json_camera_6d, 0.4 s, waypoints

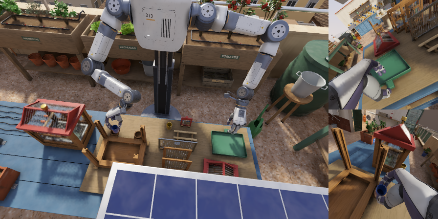R -280 99 915, -6 85 53, -100 -8 3, 29, tips 15 24 124, 23 68 126, 6 68 125, -10 42 56, -22 42 51. L 397 108 988, -18 64 75, 10 -75 66, 46, tips 15 -16 124, 23 -77 126, 6 -77 125, -10 -40 66, -22 -39 60. Base. Camera 923, 3 -59 -81
{"right": {"position": [-0.280, 0.099, 0.915], "rotation": [-0.069, 0.525, -0.848, -0.996, -0.085, 0.028], "gripper": 0.029, "thumb": [0.015, 0.024, 0.124], "index": [0.023, 0.068, 0.126], "middle": [0.006, 0.068, 0.125], "ring": [-0.010, 0.042, 0.056], "little": [-0.022, 0.042, 0.051]}, "left": {"position": [0.397, 0.108, 0.988], "rotation": [-0.979, -0.190, -0.071, 0.097, -0.748, 0.657], "gripper": 0.046, "thumb": [0.015, -0.016, 0.124], "index": [0.023, -0.077, 0.126], "middle": [0.006, -0.077, 0.125], "ring": [-0.010, -0.040, 0.066], "little": [-0.022, -0.039, 0.060]}, "base": [0.000, 0.000, 0.000]}

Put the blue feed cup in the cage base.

{"right": {"position": [-0.293, 0.099, 0.915], "rotation": [-0.090, 0.522, -0.848, -0.993, -0.111, 0.037], "gripper": 0.014, "thumb": [0.016, 0.036, 0.122], "index": [0.023, 0.062, 0.124], "middle": [0.006, 0.061, 0.123], "ring": [-0.010, 0.043, 0.056], "little": [-0.022, 0.042, 0.050]}, "left": {"position": [0.397, 0.108, 0.988], "rotation": [-0.979, -0.190, -0.071, 0.097, -0.748, 0.657], "gripper": 0.046, "thumb": [0.015, -0.016, 0.124], "index": [0.023, -0.078, 0.126], "middle": [0.006, -0.077, 0.125], "ring": [-0.010, -0.041, 0.066], "little": [-0.021, -0.039, 0.060]}, "base": [0.000, 0.000, 0.000]}
